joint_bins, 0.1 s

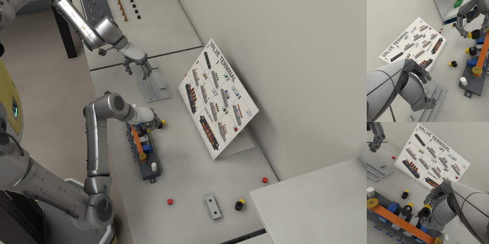R joints 27 20 -58 120 0 -98 68, 513 -23 138, 0 4 -100, 100 1 0, 35, tips 14 25 134, 26 77 136, 7 77 135, -11 46 60. L joints 42 71 -71 126 34 -44 50, 553 242 161, 0 0 -100, -85 53 0, 49, tips 13 -18 134, 26 -83 135, 7 -84 136, -11 -43 71. Torso joints 840. Base. Camera 380 -796 1221, 21 56 -80, 95 -32 2

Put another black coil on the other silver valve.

128 128 128 127 128 130 128 49 128 128 128 128 128 128 128 128 128 128 128 128 133 133 122 122 143 141 108 120 128 128 128 128 128 128 128 128 128 128 128 128 128 128 128 128
